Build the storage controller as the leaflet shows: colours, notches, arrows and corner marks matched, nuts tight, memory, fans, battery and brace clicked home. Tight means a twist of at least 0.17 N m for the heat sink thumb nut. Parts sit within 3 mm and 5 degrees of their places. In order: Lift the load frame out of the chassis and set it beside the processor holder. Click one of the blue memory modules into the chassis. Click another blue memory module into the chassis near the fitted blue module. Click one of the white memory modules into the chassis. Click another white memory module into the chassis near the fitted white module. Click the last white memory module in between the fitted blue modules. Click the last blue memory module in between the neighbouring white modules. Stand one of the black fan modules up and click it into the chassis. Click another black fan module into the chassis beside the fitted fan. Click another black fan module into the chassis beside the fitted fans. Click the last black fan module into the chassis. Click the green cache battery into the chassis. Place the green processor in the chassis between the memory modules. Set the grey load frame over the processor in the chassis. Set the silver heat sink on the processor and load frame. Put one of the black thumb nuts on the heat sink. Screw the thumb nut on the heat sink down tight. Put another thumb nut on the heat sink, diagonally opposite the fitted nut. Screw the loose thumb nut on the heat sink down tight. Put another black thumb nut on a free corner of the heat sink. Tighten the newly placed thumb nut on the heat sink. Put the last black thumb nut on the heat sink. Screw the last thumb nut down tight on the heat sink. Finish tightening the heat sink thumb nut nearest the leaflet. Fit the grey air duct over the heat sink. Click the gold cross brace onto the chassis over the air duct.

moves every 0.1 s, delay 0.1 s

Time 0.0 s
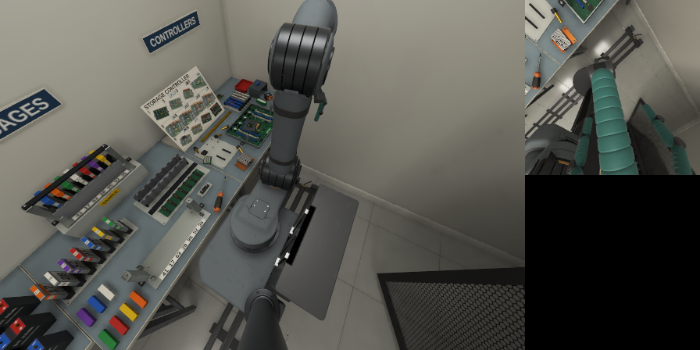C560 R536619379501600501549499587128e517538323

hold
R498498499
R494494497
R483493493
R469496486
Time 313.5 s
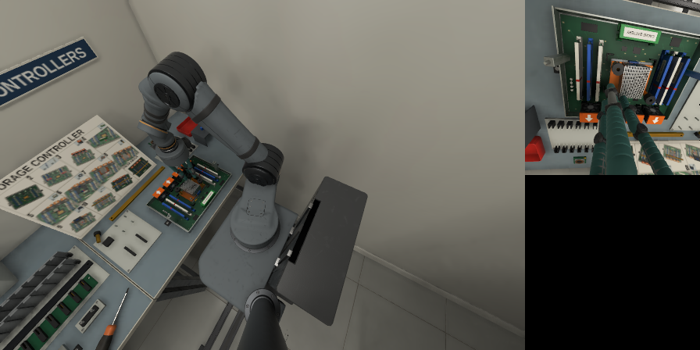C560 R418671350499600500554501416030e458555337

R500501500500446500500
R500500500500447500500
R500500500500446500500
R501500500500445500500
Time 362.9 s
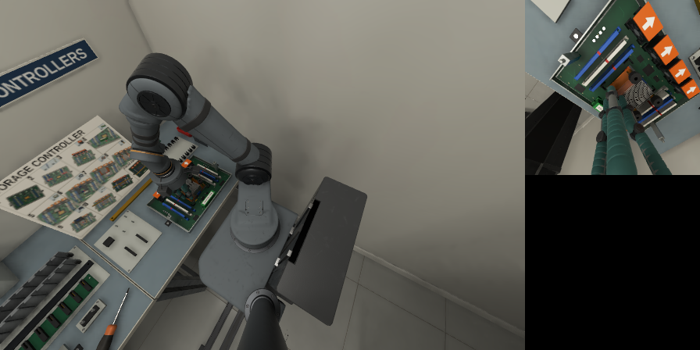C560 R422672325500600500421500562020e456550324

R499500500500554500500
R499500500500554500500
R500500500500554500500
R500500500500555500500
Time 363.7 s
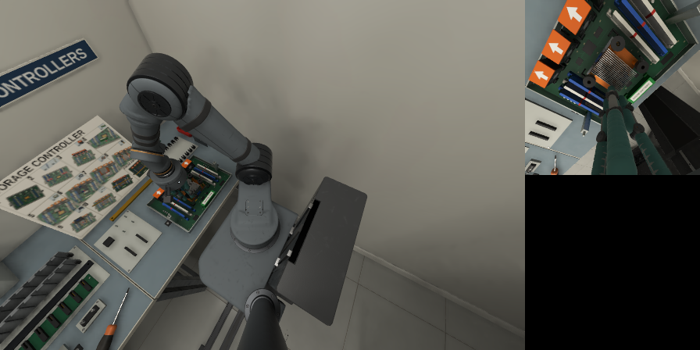C560 R422672325500600500576500565019e456550324

R500500500500555500500
R500500500500554500500
R500500500500555500500
R500500500501555500500
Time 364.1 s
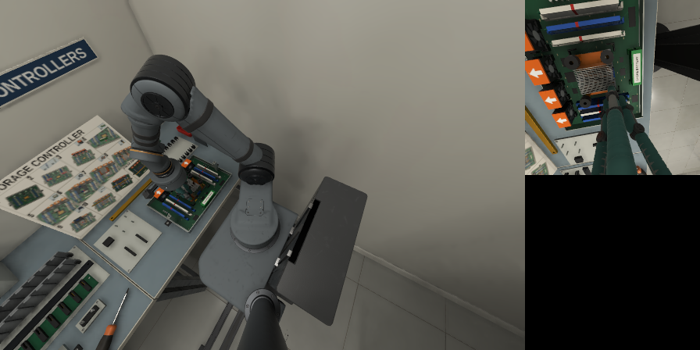C560 R421672325500600500599500487019e457551324

R500500500501554500500
R500500500500554500500
R500499500500554500500
R500499500500550499500
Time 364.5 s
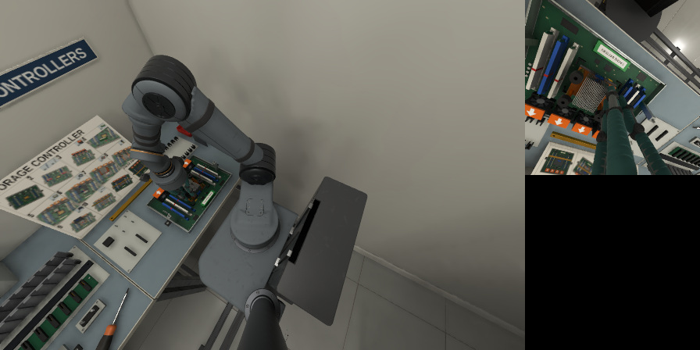C560 R421672325499600500566500425019e457551324

R500499500500532499500
hold
hold
R500499500500500500500
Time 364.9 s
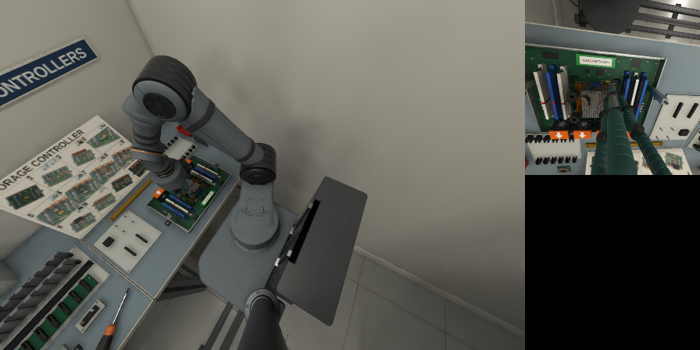C560 R422672325499600500533500406019e457551324

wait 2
R500499500500477500510e503502499
R500499499500454500500
R500500499500446500500
R500501500500446500500
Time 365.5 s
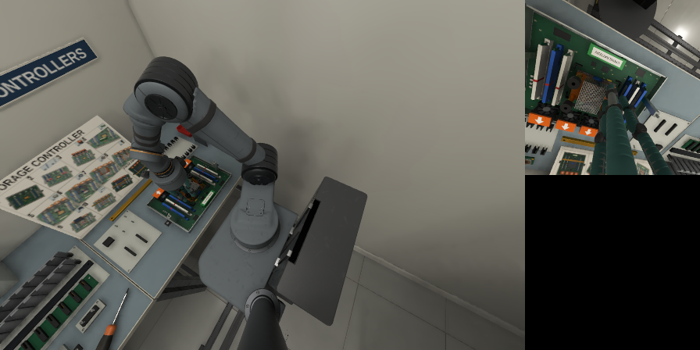C560 R421672325500600500577500437030e457551324

R500500501500446500500
R501500500499446500500
R500500500499446500500
R500500500500445500500
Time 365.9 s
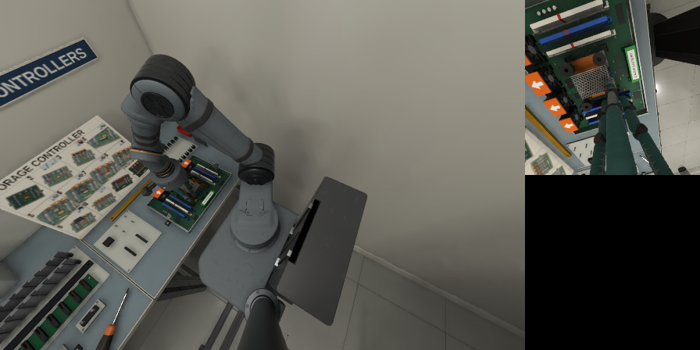C560 R421672325500600500599500514030e456550324

R500500500500446500500
R500500500499446500500
R500500500499446500500
R500500500500446500500
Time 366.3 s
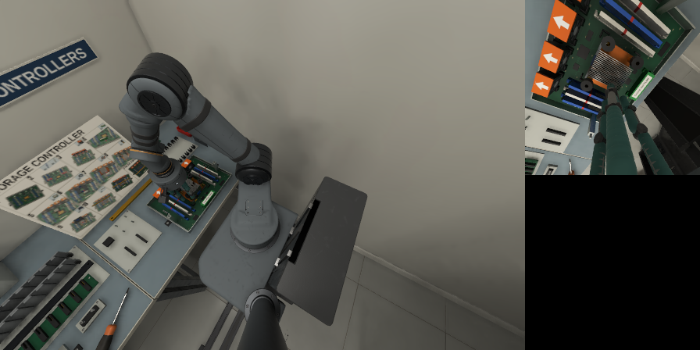C560 R422672325500600500556500583030e456550324

R500500500500446500500
R500500500500446500500e503502500
R500500500499446500500
R501500500499445500500
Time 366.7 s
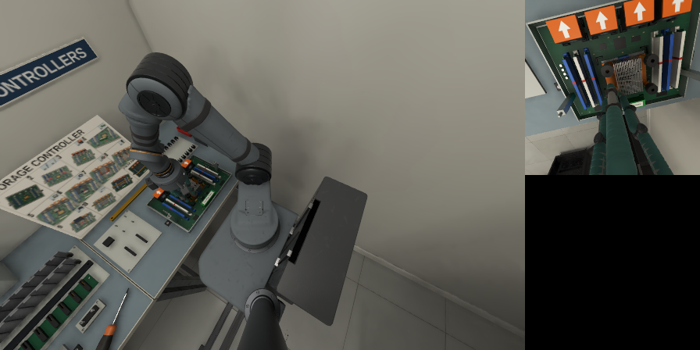C560 R422671325500600500477500597030e456550324

R499500500500446501500
R499500500500446500500
R500500500500446500500
R500500500500445500500
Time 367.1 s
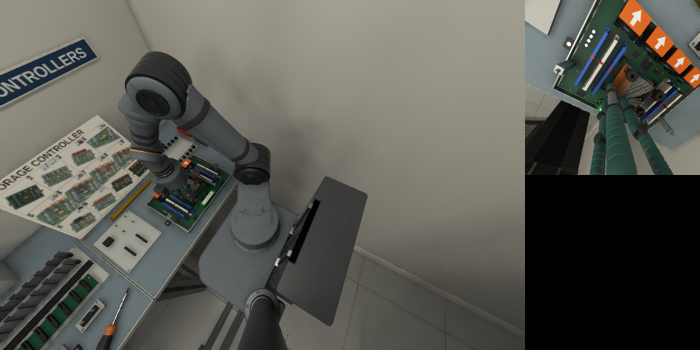C560 R421671325500600500413500549030e455549324

R500500500500446500500
R500500500500454500482
R500500500500492500500
R500500500500533500500
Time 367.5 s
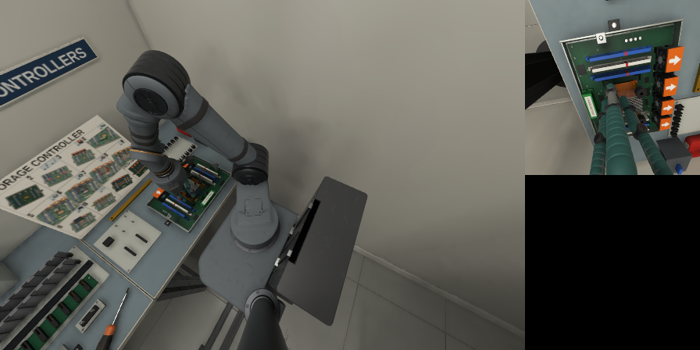C560 R421672325500600500400500498024e455549324

R500500500500551500500
R500500500500555500500e503503501
R500500500500555499500
R500500500500555500500
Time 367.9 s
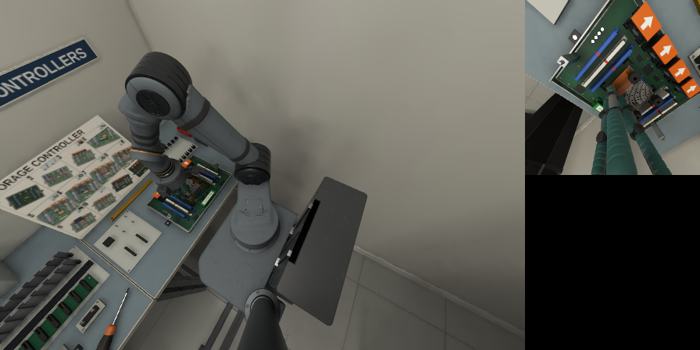C560 R421672325500600500429500570020e455550324

R500500500500555500500
R500500500500554500500
R500500499500554500500
R500500499500555499500
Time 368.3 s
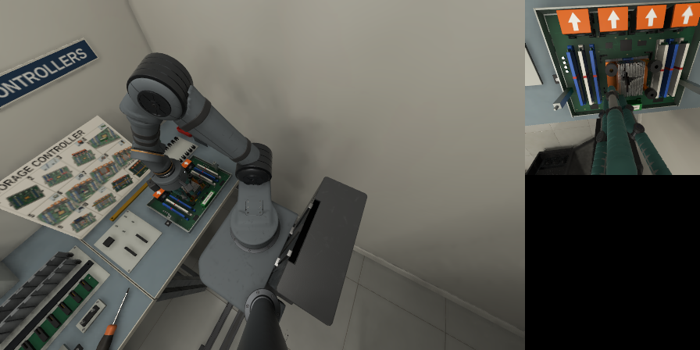C560 R422672325499600500494500600020e456550324

R500500500500555499500
R500500500500554499500
R500500500501555500500e502502499
R499500500501554499500
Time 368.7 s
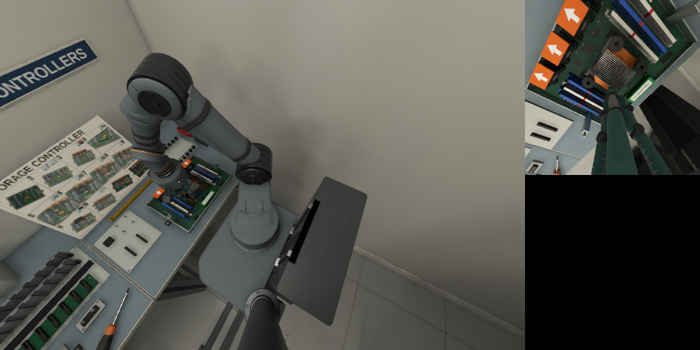C560 R422672325499600500570501571020e456550324

R499500500500554500500
R499499500500554500500
R499499500500554500500
R499499500500555500500
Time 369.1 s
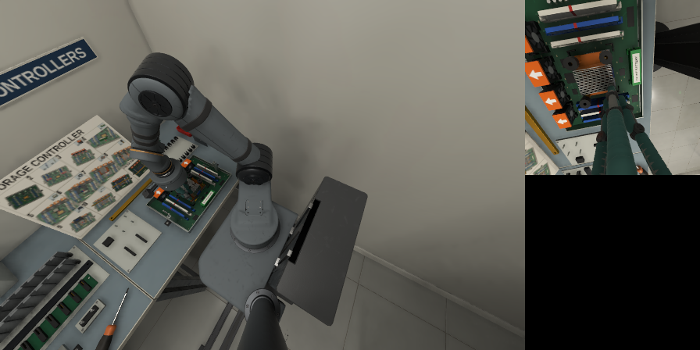C560 R422672325500600500599500486020e456550324

R499499500501554500500e504503500
R499499500501554499500
R500499500500554500500
R500499500500551500500
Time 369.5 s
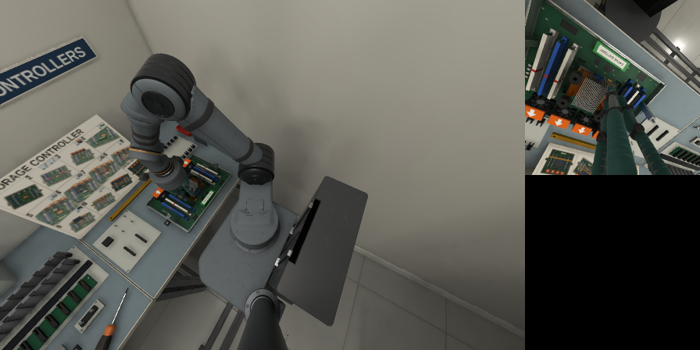C560 R422671325500600500565500424020e457550324

R500499500500531500500
R500499500500511500500
hold
hold
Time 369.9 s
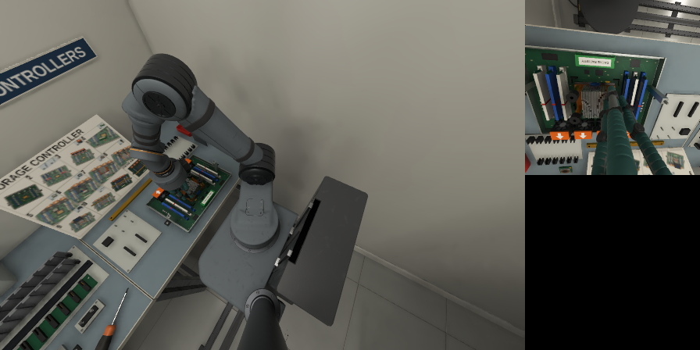C560 R422671325499600500531500405020e458550324

R500499500500477500510
R500499500500453500500
R500499500500446500500
R500500501500446500500
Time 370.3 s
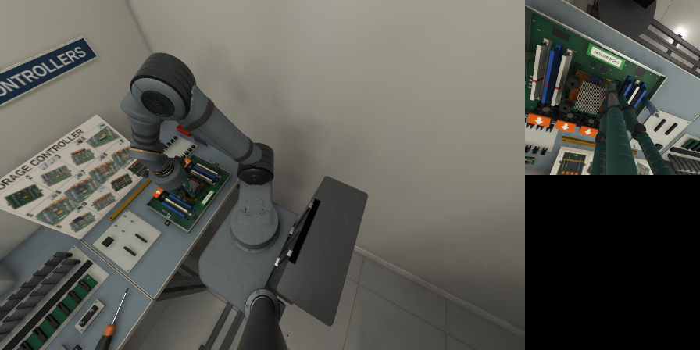C560 R421671325499600500570500428028e457550324

R500501500500445500500
R500501500500446500500
R500500500500446500500
R501500500499445500500
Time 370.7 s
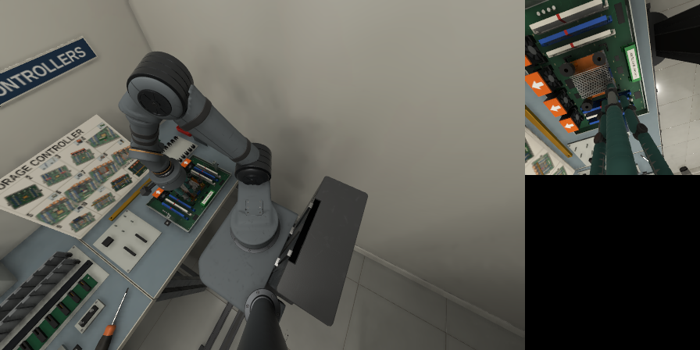C560 R421671325500600500599500513030e456549324

R500500500499445500500
R500500500500446500500
R500500500500446500500
R500500500500446500500e502500500
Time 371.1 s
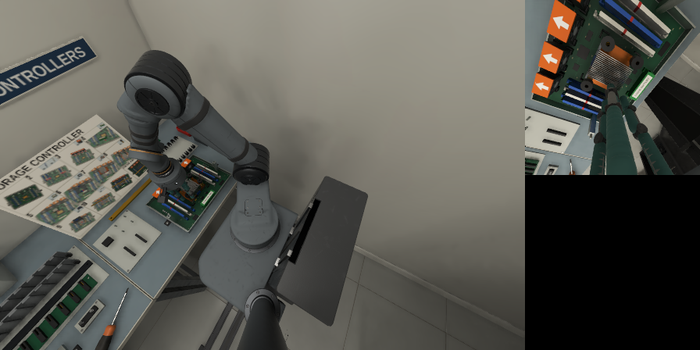C560 R422671325500600500565500576030e456549324

R500500500500446500500
R501500500499446500500
R500500500499445500500
R499500500500445500500
